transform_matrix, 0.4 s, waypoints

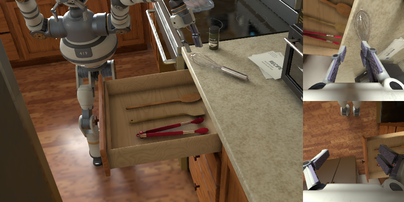R 278 39 382, 0 0 -100, 0 100 0, 120. L 423 571 296, 23 32 -92, -54 83 16, 40. Camera 1687 491 946, -80 -7 -59, -3 100 -8
right matrix: -1.000 0.001 0.002 0.278 0.001 1.000 0.001 0.039 -0.002 0.001 -1.000 0.382; gripper: 0.120
left matrix: -0.811 -0.539 0.225 0.423 -0.460 0.827 0.324 0.571 -0.361 0.159 -0.919 0.296; gripper: 0.040

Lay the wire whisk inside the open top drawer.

right matrix: -1.000 0.001 0.001 0.278 0.001 1.000 0.000 0.039 -0.001 0.000 -1.000 0.382
left matrix: -0.639 -0.724 0.260 0.456 -0.566 0.672 0.478 0.659 -0.521 0.159 -0.839 0.264
